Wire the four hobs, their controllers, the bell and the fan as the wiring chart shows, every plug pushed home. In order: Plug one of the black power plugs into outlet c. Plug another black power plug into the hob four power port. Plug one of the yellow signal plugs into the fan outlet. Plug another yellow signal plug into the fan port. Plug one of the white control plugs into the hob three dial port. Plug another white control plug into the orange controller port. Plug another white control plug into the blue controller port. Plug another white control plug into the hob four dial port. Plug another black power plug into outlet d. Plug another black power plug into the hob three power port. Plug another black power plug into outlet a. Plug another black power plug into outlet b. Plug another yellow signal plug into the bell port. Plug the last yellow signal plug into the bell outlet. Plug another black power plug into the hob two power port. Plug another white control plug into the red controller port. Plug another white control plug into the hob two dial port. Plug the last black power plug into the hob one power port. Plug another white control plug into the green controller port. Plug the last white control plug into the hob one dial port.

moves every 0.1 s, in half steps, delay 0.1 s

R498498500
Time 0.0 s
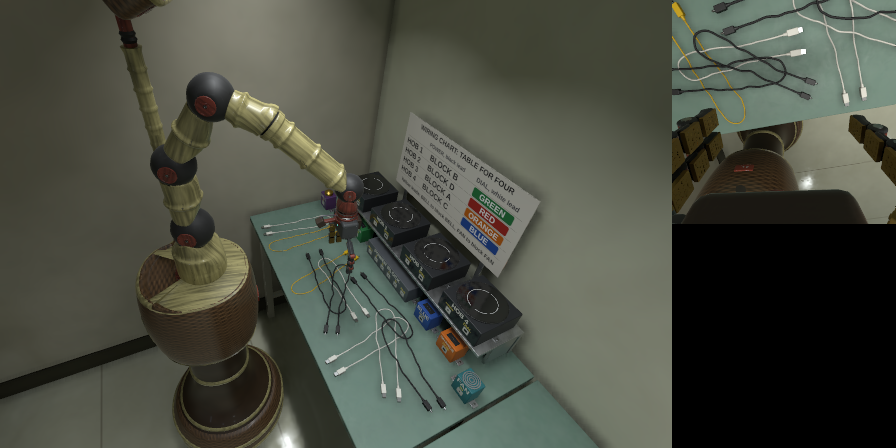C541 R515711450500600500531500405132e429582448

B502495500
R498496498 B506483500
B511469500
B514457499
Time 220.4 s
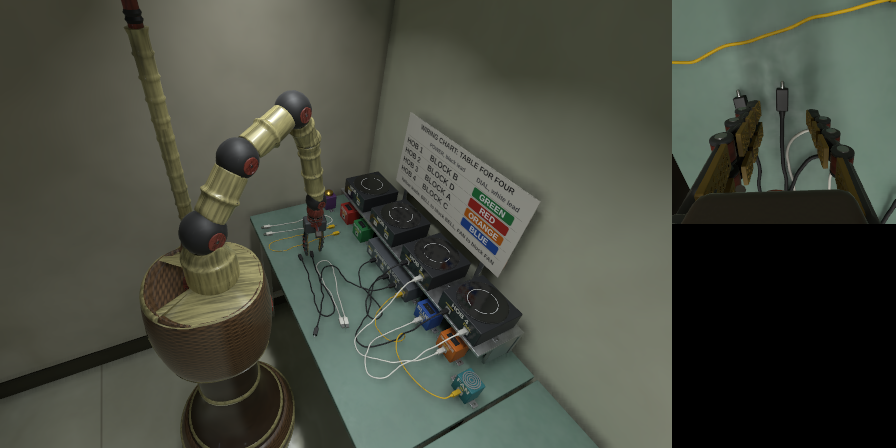C541 R489776523498600505596500528050e471607495

hold
R496510500500504500480
R494522502500508500500
R494534502500506500500
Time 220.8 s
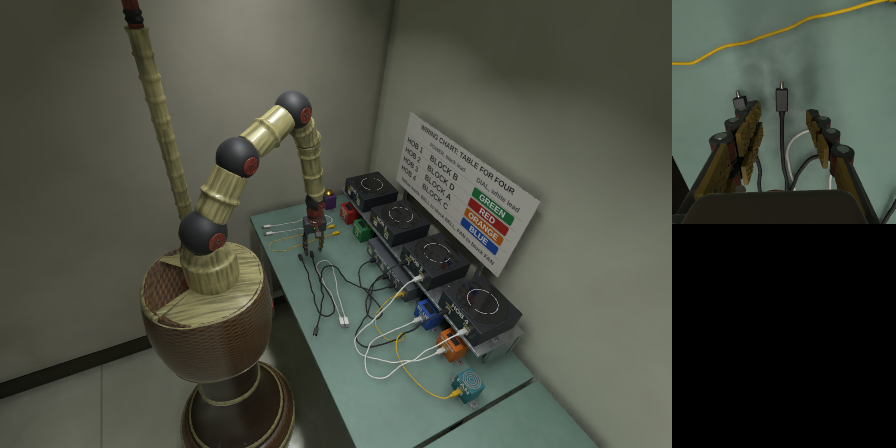C541 R488778523498600505597500526050e471609496

R496534502500504500500
R498528500
R498520496
hold
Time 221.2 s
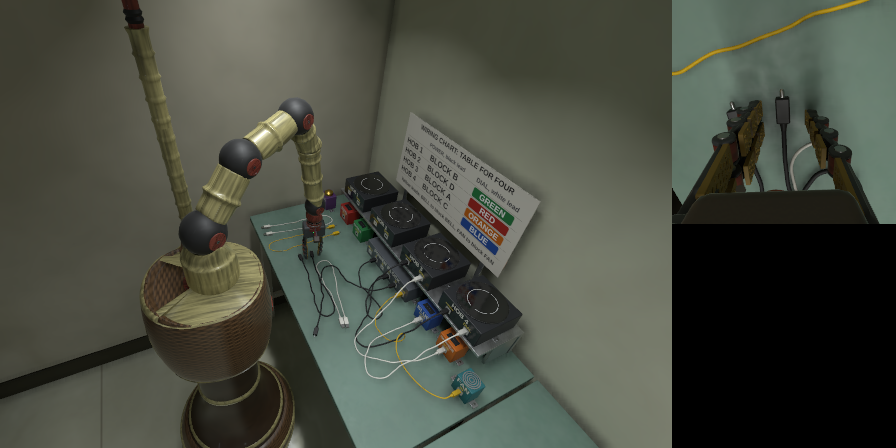C541 R488785524498600504597501523040e473615499

R498500496
hold
hold
R500498498502500498470
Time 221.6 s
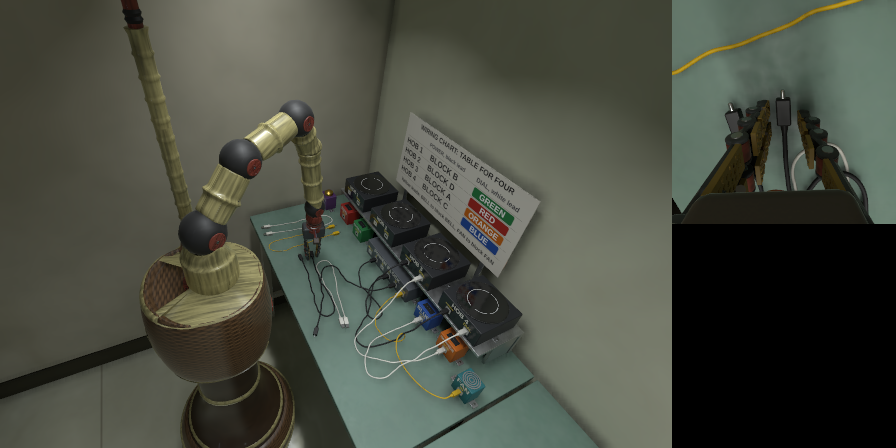C541 R488786524498600505597501523030e473615499

hold
hold
R500498498500500500500
hold
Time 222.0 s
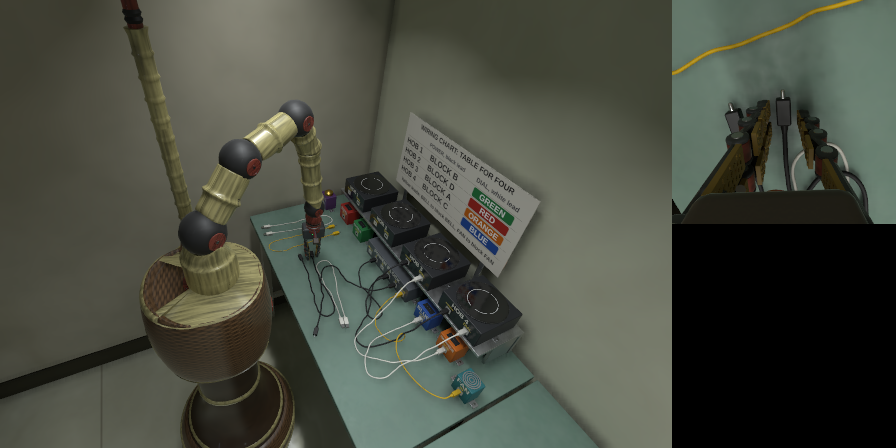C541 R488786524499600505597500523023e473615499

hold
hold
hold
hold
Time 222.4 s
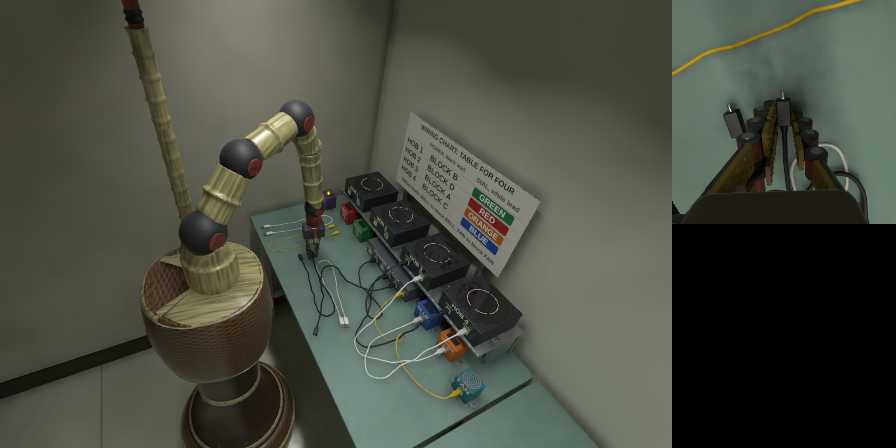C541 R488786524499600505597500523015e473615499

hold
R498488496500502500500
R500472496
R509452489500508500500
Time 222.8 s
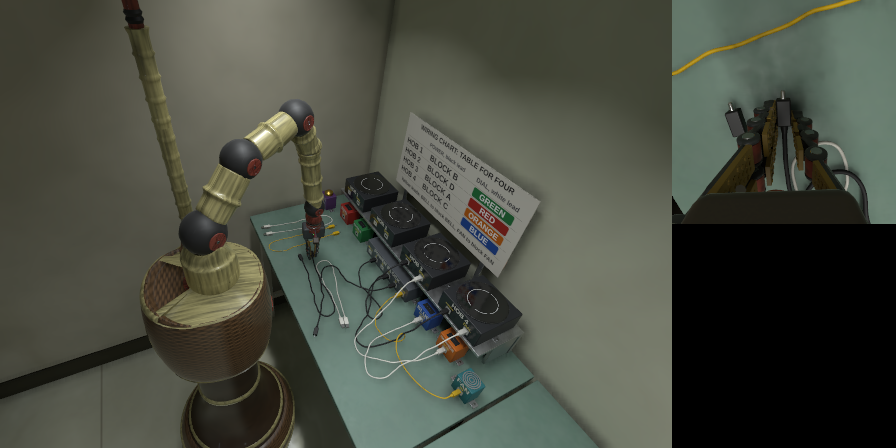C541 R488785524499600505598500522015e473614499

R523436478500520500500
R542426469500532500500
R559422460500542500500
R575432455500550500500
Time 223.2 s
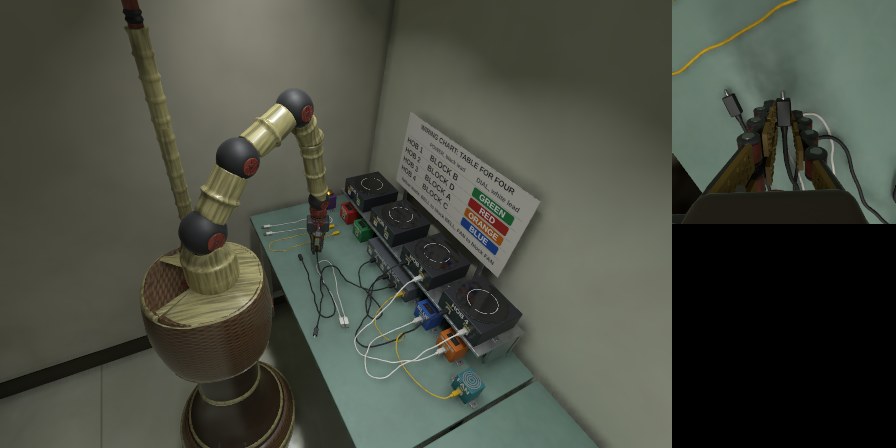C541 R496769518500600506600500501015e473601488

R585448454500556500500
R589470454498558500500
R593486455498560500500
R595504457498560500500
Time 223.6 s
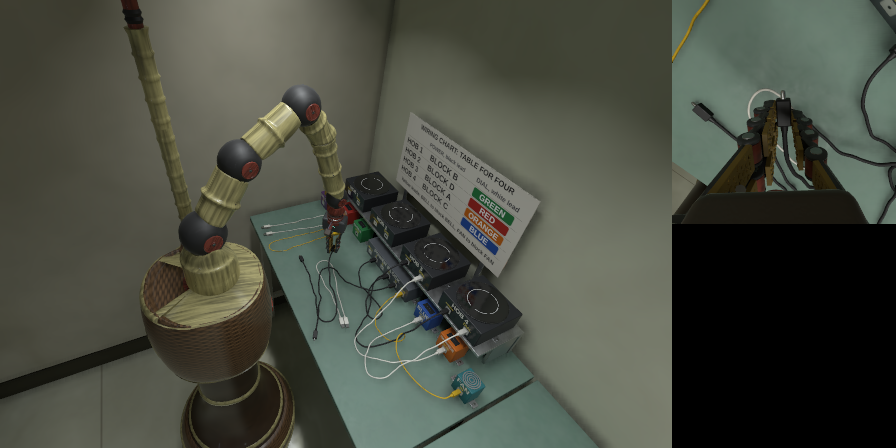C541 R513762510501600505594501465015e478597480

R596518461500560500500
R594532465500560498500
R590546470500558498500
R585554476500550498500
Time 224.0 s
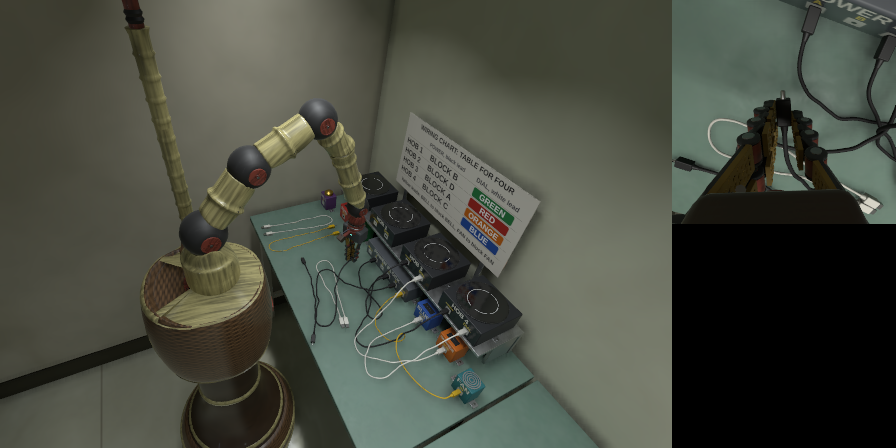C541 R535769502503600504566501425015e493606473

R575558483500540498500
R564550492500530498500
R550536501500522498500
R543518507500512496500
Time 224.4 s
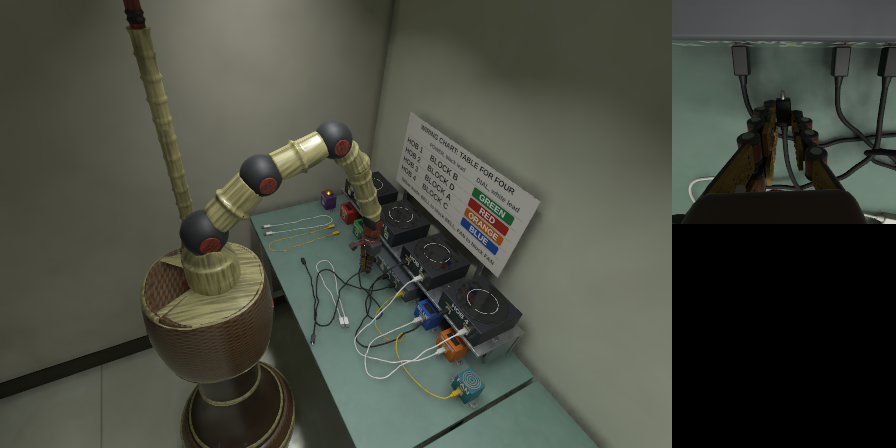C541 R550780501503600503546501411015e502619473

R533506512
R523498510
hold
hold
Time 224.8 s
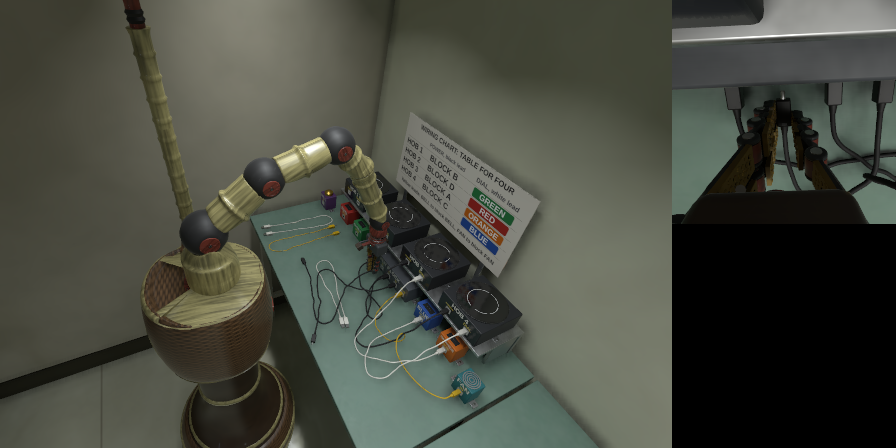C541 R555781503504600502544500410015e503622473

hold
R506496500
R512496503500502500500
R519496507
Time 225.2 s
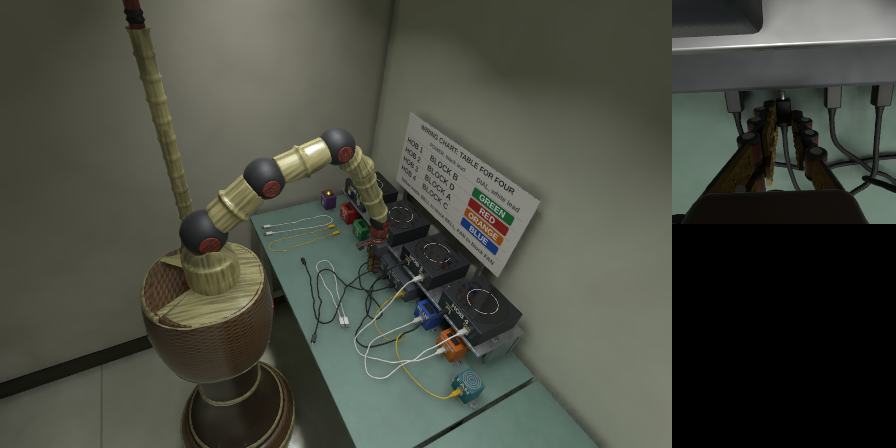C541 R556781503505600502544500410015e503622473

R521496509
R514496505
hold
hold
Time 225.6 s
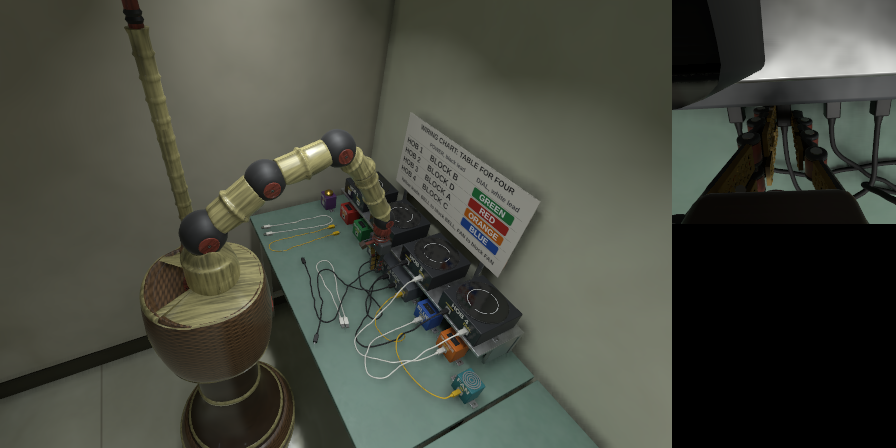C541 R558781504503600502544500410015e505624474

hold
R517496507
R523496508
R521496509
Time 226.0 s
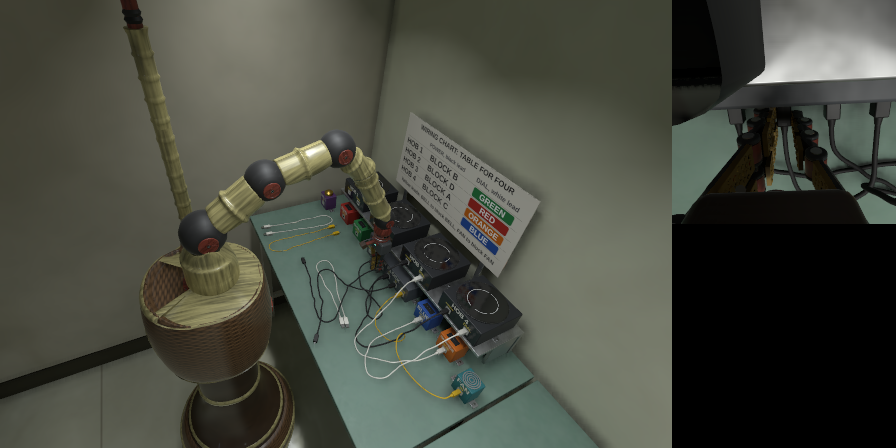C541 R559781504503600501544500410015e505625474

R519496507
hold
hold
hold
R504496500
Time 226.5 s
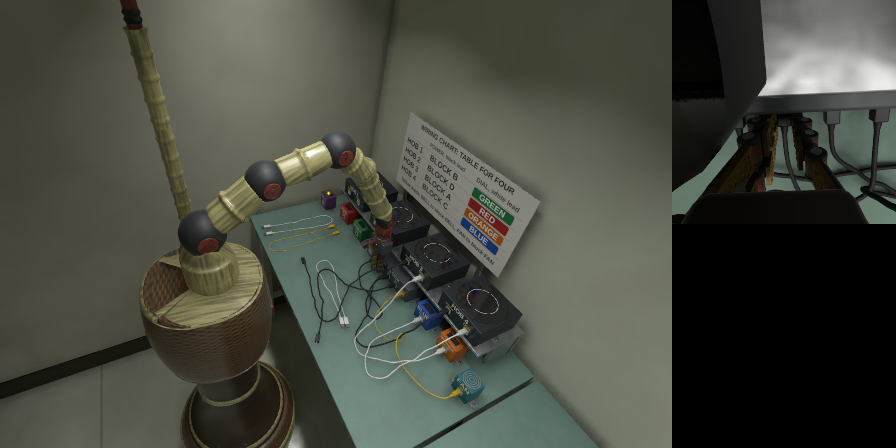C541 R560781505503600502544500410015e505625474

R498496496
R496496494
R496496494500500500500
hold
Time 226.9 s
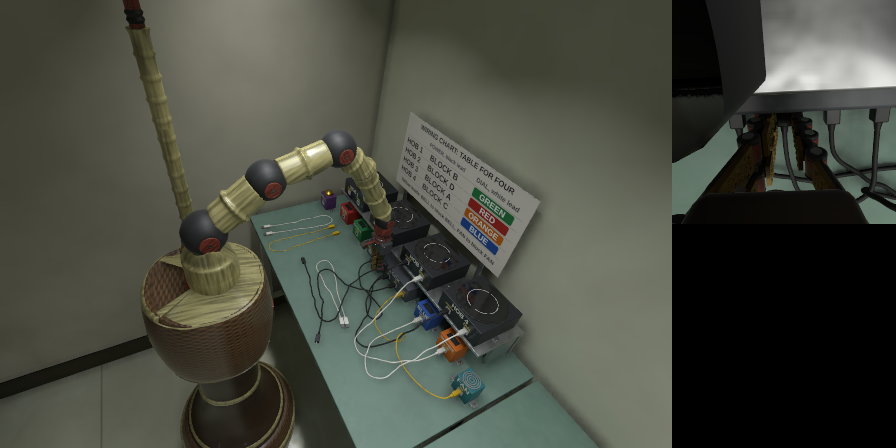C541 R560781505504600502544500410015e505624474

hold
R496496496500500500535
hold
hold
hold
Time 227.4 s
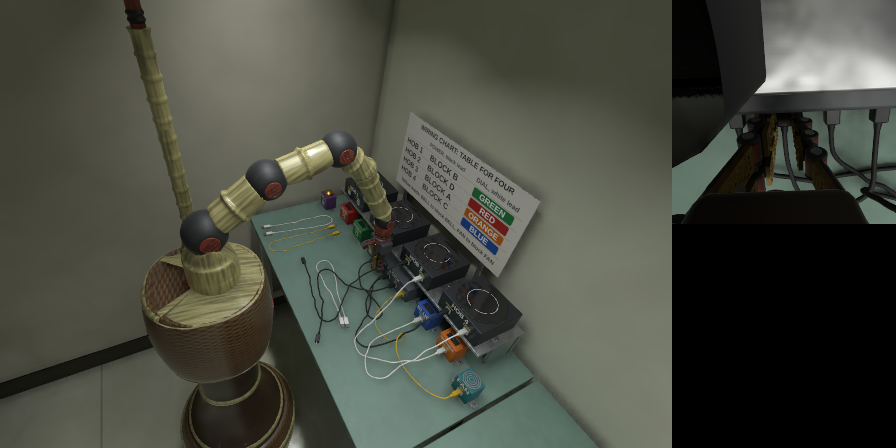C541 R560781505504600502544500410016e505624474

hold
hold
hold
hold
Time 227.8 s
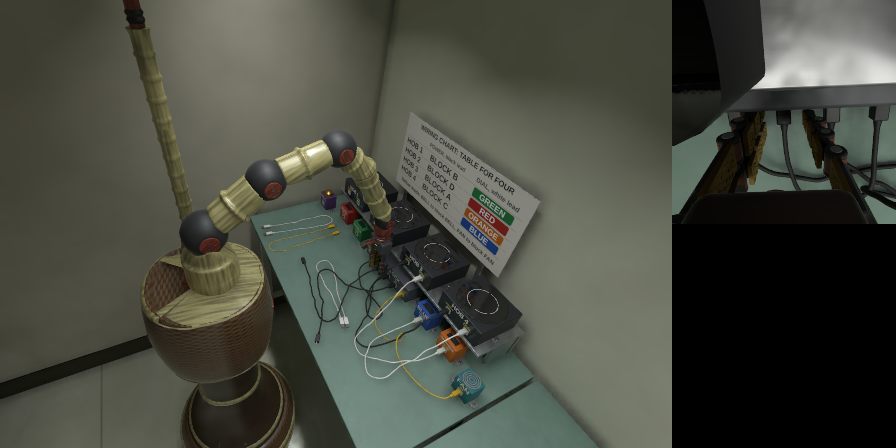C541 R559781505504600502544500410050e505624474

R498492496
R498478496
R496462500
R483454517
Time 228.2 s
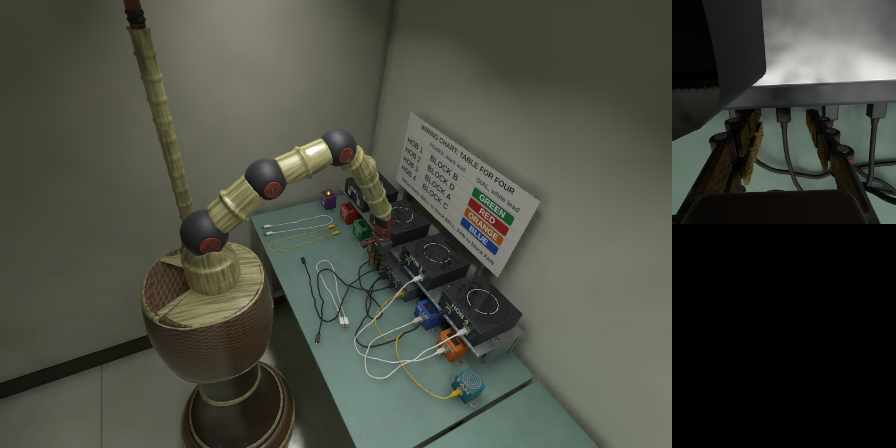C541 R559778504504600502544500410050e504623473

R464454537
R450454560
R439458576
R432466583500498500500
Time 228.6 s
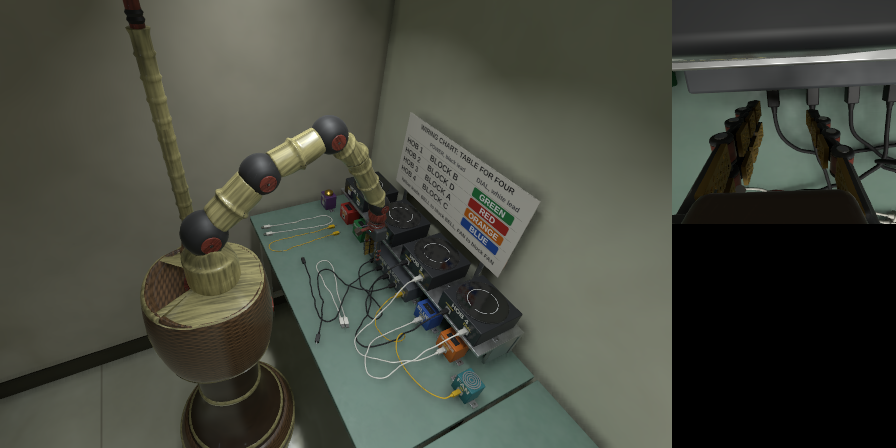C541 R549768517504600502544500410050e495614479

R432472585
R432478585500498502500
R432482587
R430488587502498502500
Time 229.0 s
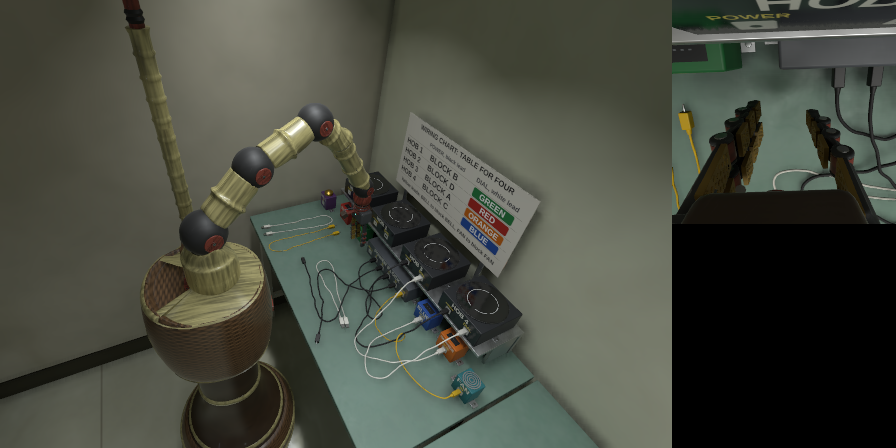C541 R537764533504600501545499411050e487611487

R430492589
R430496587502498502500
R430500587500498502500
R432508587
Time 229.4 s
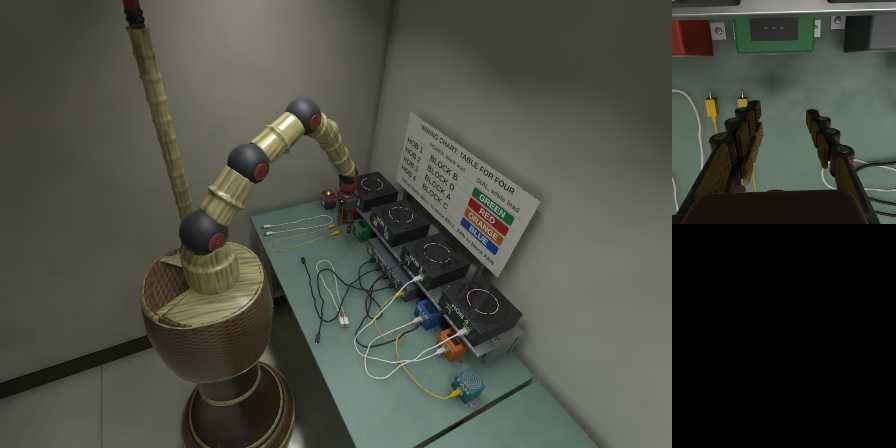C541 R522763552504600502546500411050e478612497

R434516585502498500500
R441522572
R452524557502498502500
R470524536
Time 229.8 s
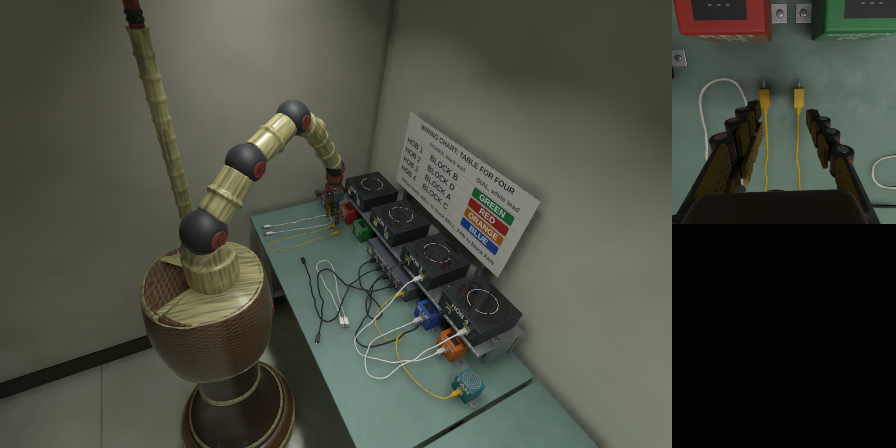C541 R508769571504600501548499412050e469620510

R485524517
R494514502
hold
hold
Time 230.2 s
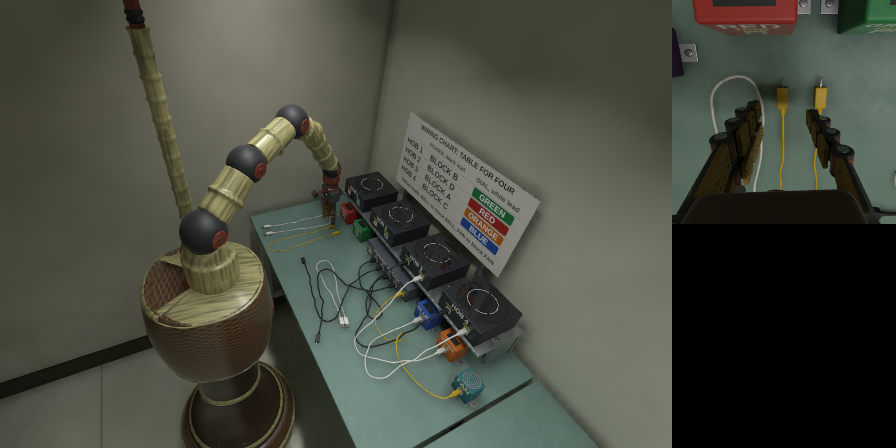C541 R506772574503600502548500412050e468624512

hold
R500514498502504498477
R502534500502506498500
R502548498500506498500
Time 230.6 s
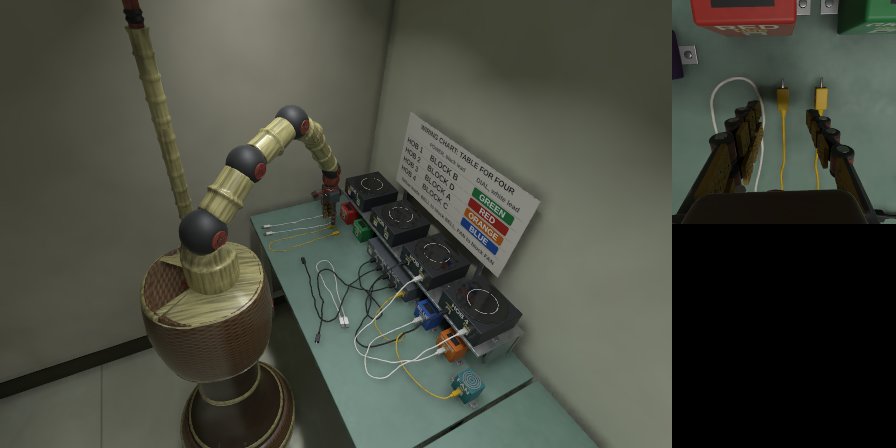C541 R506775574504600502546500411050e468624512

R502548498
R500540498
R498526496
R498510496
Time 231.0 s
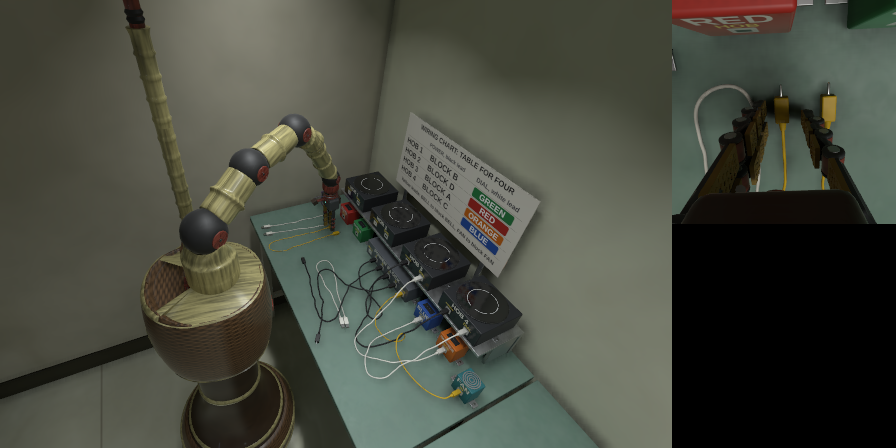C541 R507785574504600502544500410034e470633515

hold
hold
R500498498500500500473
hold
